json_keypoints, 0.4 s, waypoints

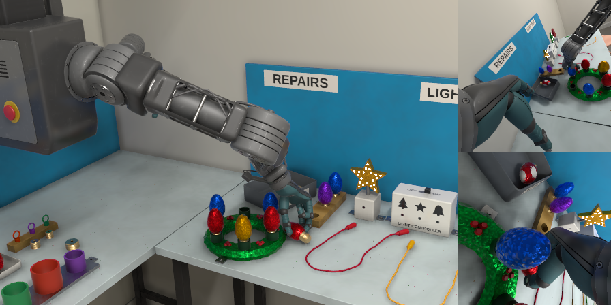R 433 -467 843, -37 -31 -88, 91 -30 -28, 40, tips 15 14 124, 24 69 126, 6 69 125, -10 40 67. L 456 -61 1126, 0 -3 -100, -61 79 -2, 96, tips 15 12 123, 21 -106 124, 4 -106 125, -13 -107 122. Camera -809 -1073 1610, 78 51 -36, 53 -85 -6
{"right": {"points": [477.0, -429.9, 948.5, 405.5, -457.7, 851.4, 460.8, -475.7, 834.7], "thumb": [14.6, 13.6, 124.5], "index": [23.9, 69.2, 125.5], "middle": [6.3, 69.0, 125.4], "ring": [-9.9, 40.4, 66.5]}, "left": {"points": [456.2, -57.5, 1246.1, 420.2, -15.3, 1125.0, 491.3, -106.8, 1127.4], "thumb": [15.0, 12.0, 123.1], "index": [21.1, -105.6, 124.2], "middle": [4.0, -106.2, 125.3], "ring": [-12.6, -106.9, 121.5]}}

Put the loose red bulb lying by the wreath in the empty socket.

{"right": {"points": [477.8, -431.5, 953.3, 413.9, -462.7, 854.2, 453.4, -475.0, 842.0], "thumb": [15.9, 31.6, 122.4], "index": [23.0, 62.8, 124.4], "middle": [6.3, 63.9, 123.1], "ring": [-9.9, 40.4, 63.5]}, "left": {"points": [456.1, -57.5, 1246.2, 420.0, -15.3, 1125.0, 491.3, -106.8, 1127.5]}}
